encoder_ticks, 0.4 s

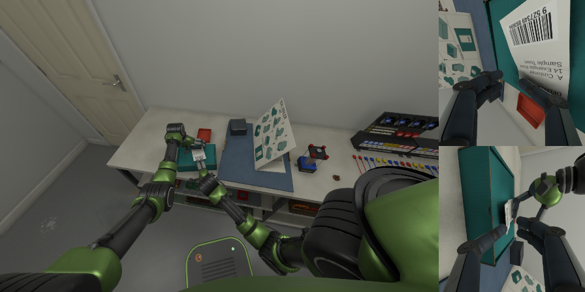R joints -35 -5 109 -16 -74 29, 553 1 121, 95 11 -29, 29 4 96, 15, tips 0 -16 145, 12 16 146, -12 15 146. L joints -12 37 58 5 -83 -87, 690 -23 102, 3 -73 -68, 25 67 -70, 25, tips 0 19 145, 12 -23 147, -12 -23 147. Torso joints 644. Base. Head -12 52. Camera 103 -16 844, 60 -13 -79, -21 -98 0
1647,1989,3286,1867,1201,2373,15,0,-16,145,12,16,146,-12,15,146,1908,2467,2714,2107,1100,1059,25,0,19,145,12,-23,147,-12,-23,147,644,0,0,2048,1912,2639

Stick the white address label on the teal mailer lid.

1642,1987,3288,1866,1199,2377,15,0,-16,145,12,16,146,-12,15,146,1908,2469,2692,2110,1113,1057,59,0,53,147,12,-23,147,-12,-23,147,643,0,0,2048,1914,2639
